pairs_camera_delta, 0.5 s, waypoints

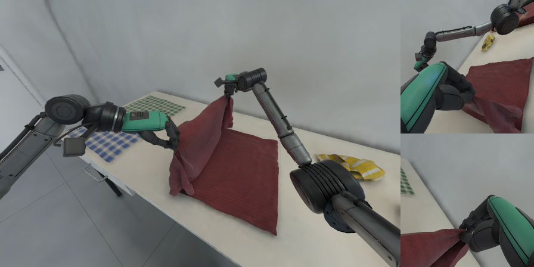R 128 -189 638, -5 39 92, -12 -92 38, 0, tips 14 35 123, 21 47 125, 3 47 125, -12 47 122, -28 49 109. L -79 36 374, 36 64 68, -88 48 2, 0, tips 14 -47 123, 23 -52 125, 4 -51 127, -12 -47 122, -27 -49 109. Base. Head 0 32. Camera 1296, 0 -77 -63

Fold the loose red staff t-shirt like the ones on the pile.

R: position x=-4 y=+28 z=+28 rotation rx=-4.8 ry=-1.6 rz=-1.4 thumb thumb_x=+5 thumb_y=+32 thumb_z=-16 index index_x=-2 index_y=-18 index_z=-9 middle middle_x=+2 middle_y=-9 middle_z=-5 ring ring_x=+0 ring_y=+0 ring_z=+0 little little_x=+0 little_y=+1 little_z=+0 | L: position x=-2 y=+28 z=+28 rotation rx=-2.1 ry=+0.0 rz=+6.5 thumb thumb_x=+6 thumb_y=-30 thumb_z=-18 index index_x=-3 index_y=+18 index_z=-9 middle middle_x=+1 middle_y=+12 middle_z=-7 ring ring_x=+0 ring_y=+0 ring_z=+0 little little_x=+0 little_y=+0 little_z=+0 | base forward=+0 left=+0 turn_left=+0.0 | head pan=+0.0 tilt=+0.4
